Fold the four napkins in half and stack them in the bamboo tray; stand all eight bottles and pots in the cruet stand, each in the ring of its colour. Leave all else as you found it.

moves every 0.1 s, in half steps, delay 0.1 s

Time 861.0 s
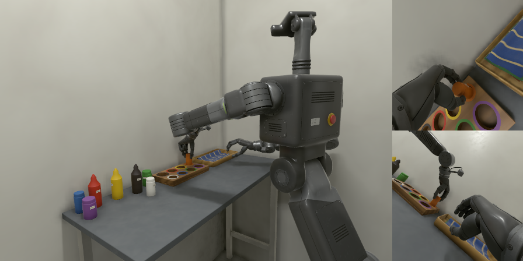C509 R548588596425563518438423514031t515524624i521570625m504570625r488571622l472573609e672564561 L484591592500600500560500420031t515478624i524430625m505432625r490457556l478458551e482531495

L500498498
L500500498t500494499i500503499m500503498
Lt501499500i500501500m500501500
Lt501501500i500499500m500499500
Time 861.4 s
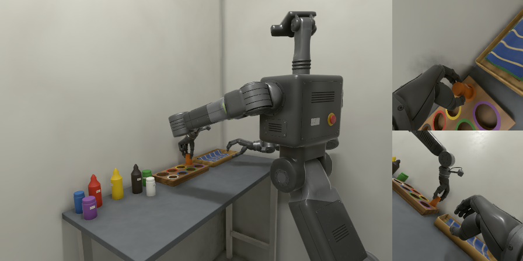C509 R548588596425563518438423514031t515524624i521570625m504570625r488571622l472573609e672564561 L484591592500600500560500420032t514479624i524431625m505432625r490457556l478458551e482531495

Lt501501500i500498500m500498500
Lt500501500i500497500m500498500
Lt500502500i500497500m500497500
Lt500505500i500494500m500492500r500501502l500501501
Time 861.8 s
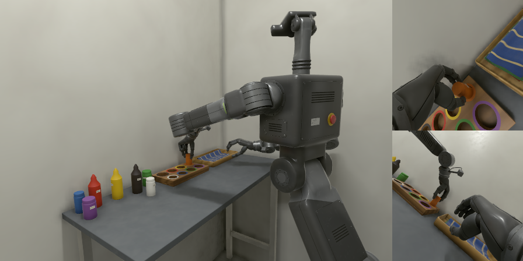C509 R548588596425563518438423514031t515524624i521570625m504570625r488571622l472573609e672564561 L484591592500600500560500420037t515480624i524427625m505430625r490457556l478458551e482531495

Lt500505500r500503503l501502505
Lt500503500m501495500r500502506l500501503
Lr500501504l501502504
Lt500499500l501502503
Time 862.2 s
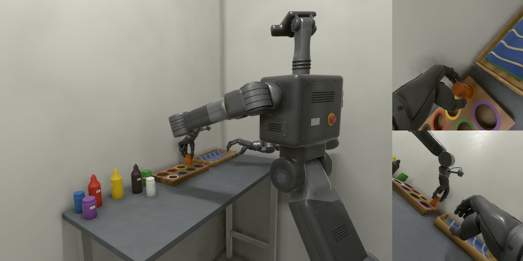C509 R548588596425563518438423514031t515524624i521570625m504570625r488571622l472573609e672564561 L484591592500600500560500420047t515485624i524423625m506423625r490460561l478460555e482531495

Lr500500502
Lr500500502l500500502
Lr500500502
Lr500500502l500500501
Lr500500502l500500502
L500484498
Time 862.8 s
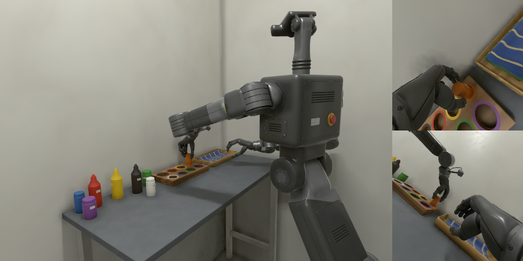C509 R548588596425563518438423514031t515524624i521570625m504570625r488571622l472573609e672564561 L484591592500600500560500420046t515484624i524423625m506423625r491460565l479461559e482531495

L500466498t500501500i500499500m500499500
L500442496500498500500e490472501
L499430488500494500500e484464495
L493426465500490500500t500503500i500497500m500497500
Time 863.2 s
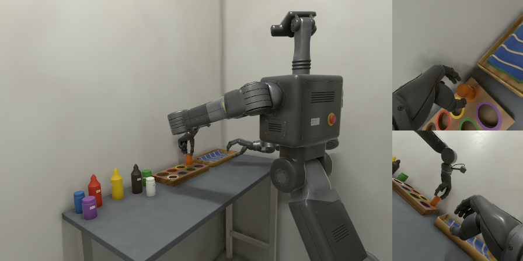C509 R548588596425563518438423514031t515524624i521570625m504570625r488571622l472573609e672564561 L484582592500600500562500421048t515484624i524422625m506422625r490460565l479461560e480527495

L483434438500488500500t500501500i500499500m500499500
L475444414498488500500t500504500i500496500m500496500
L471452399498486500500t500501500i500499500m500499500
L467462395500486500500t500504500i500497500m500497500
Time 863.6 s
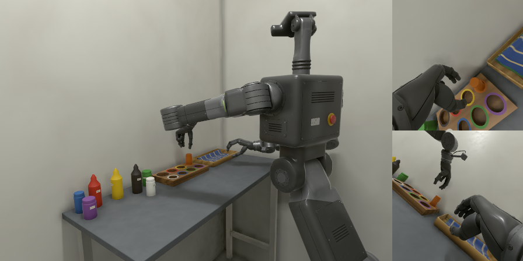C509 R548588596425563518438423514031t515524624i521570625m504570625r488571622l472573609e672564561 L480571577500600500568500427054t515487624i524419625m507419625r490460565l479461560e473522483

L467472397500486500500m500498500e466480411
L466480403498486500500
L468482405498484500500
L466484407498484498500
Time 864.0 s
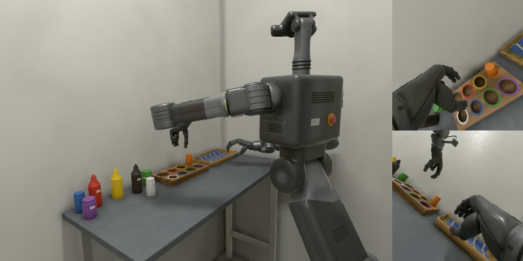C509 R548588596425563518438423514031t515524624i521570625m504570625r488571622l472573609e672564561 L474566558499600500575500434058t515490624i524417625m507417625r490460565l479461560e467519466

L466486407500484498500
L464486407500484500500
L464488405500484500500
L462490404498484500500
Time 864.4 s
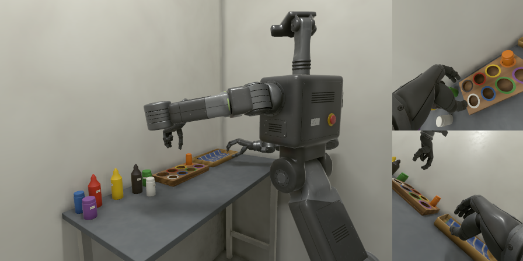C509 R548588596425563518438423514031t515524624i521570625m504570625r488571622l472573609e672564561 L467564540500600500582500442058t515490624i524417625m507417625r490460565l479461560e466517449

L460490406498484500500
L458490410500486500500
L455492412500486500500
L451496411500484500500
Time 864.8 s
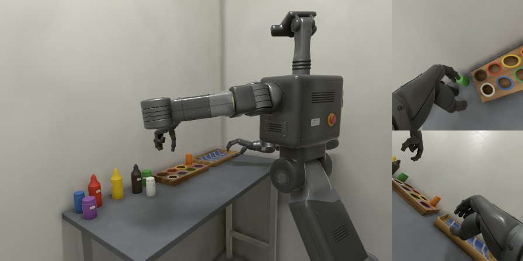C509 R548588596425563518438423514031t515524624i521570625m504570625r488571622l472573609e672564561 L458563522500600500587500451058t515490624i524417625m507417625r490460565l479461560e468513431

L449496415498484500500
L447498415498484500500
L447496419500484500500
L447498417500484500500
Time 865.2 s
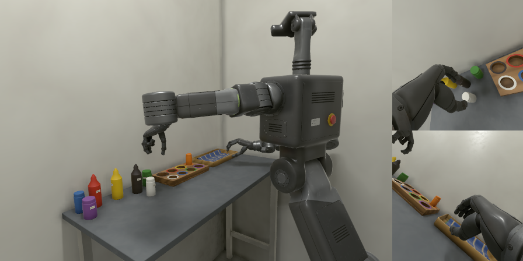C509 R548588595425563518438423514031t515524624i521570625m504570625r488571622l472573609e672564561 L448563506500600500592500460058t515490624i524417625m507417625r490460565l479461560e473508417

L445498417500484500500
L445498419500484502500
L443496419500484502500
L443498421498484500500e528486456
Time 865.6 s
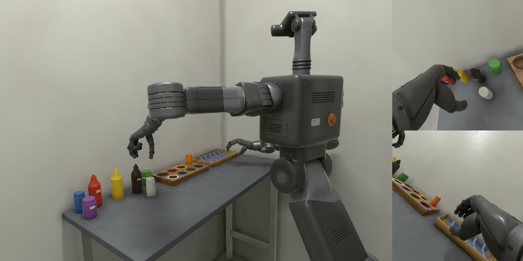C509 R548588595425563518438423513031t515524624i521570625m504570625r488571622l472573609e672564561 L437563490500600500596500470058t515490624i524417625m507417625r490460565l479461560e479503406

L438498422498484500500
L438498426500484500500
L436498428500484502500
L432500432500484502500
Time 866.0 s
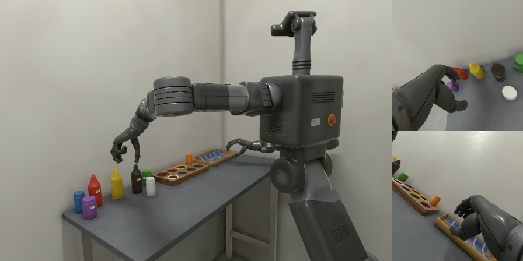C509 R548588595425563518438423513031t515524624i521570625m504570625r488571622l472573609e672564561 L423563473500600500598500482058t515490624i524417625m507417625r490460565l479461560e484501400

L425506437500486500500
L419516443500486500500
L414526448500486500500
L417534457500484502500
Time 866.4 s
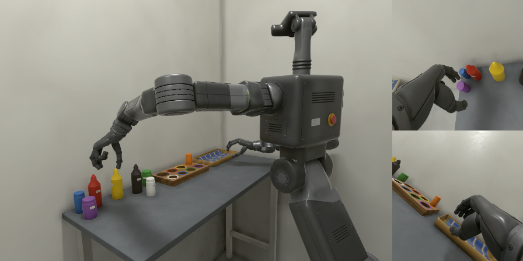C509 R548588595425563518438423513031t515524624i521570625m504570625r488571622l472573609e672564561 L410566463501600500600499490058t515490624i524417625m507417625r490460565l479461560e483501401

L427538464500484502500
L444548473498488502500
L460554480498492502500
L475552488500496502500
